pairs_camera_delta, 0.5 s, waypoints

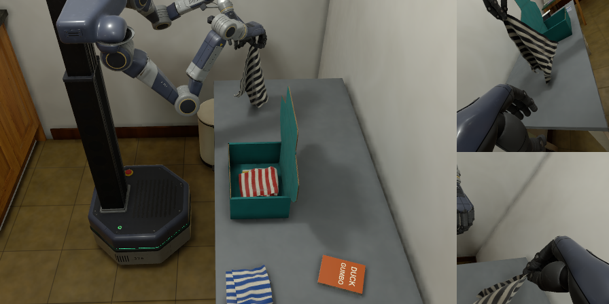R 100 -410 1769, 26 49 83, 64 -73 24, 0, tips 12 47 124, 23 49 125, 3 52 127, -12 49 120, -27 49 110. L 23 -481 2072, 9 81 58, -50 -46 73, 41, tips 15 -19 124, 21 -75 125, 4 -75 125, -13 -76 122, -27 -78 109. Base. Camera 2044, 0 -72 -69

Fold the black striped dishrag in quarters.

R: position x=+6 y=-8 z=-3 rotation rx=-0.7 ry=-0.6 rz=+0.7 grip=+1 thumb thumb_x=+5 thumb_y=+15 thumb_z=-7 index index_x=-3 index_y=-11 index_z=-4 middle middle_x=+1 middle_y=-8 middle_z=-4 ring ring_x=+0 ring_y=+0 ring_z=+0 little little_x=+0 little_y=+0 little_z=+0 | L: position x=-1 y=-3 z=+2 rotation rx=-0.3 ry=+1.1 rz=+0.6 grip=+1 thumb thumb_x=+0 thumb_y=+0 thumb_z=+0 index index_x=+0 index_y=+0 index_z=+0 middle middle_x=+0 middle_y=+0 middle_z=+0 ring ring_x=+0 ring_y=+0 ring_z=+0 little little_x=+0 little_y=+0 little_z=+0 | base forward=+0 left=+0 turn_left=+0.0
